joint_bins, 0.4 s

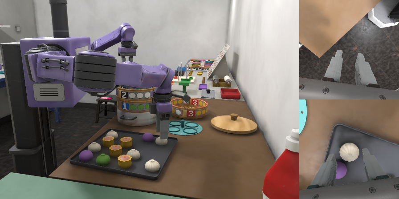R joints 95 51 76 115 -63 -95 -99, 449 -172 940, 1 0 -100, 19 -98 0, 53. L joints 114 114 91 137 41 149 -102, 277 418 1092, 0 0 -100, -92 -40 0, 29. Torso joints 784. Base. Camera 396 -1025 1303, 1 96 -27, 100 -1 0

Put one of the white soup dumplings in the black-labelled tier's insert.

120 126 123 125 116 138 124 145 128 128 128 128 128 128 128 78 128 128 128 128
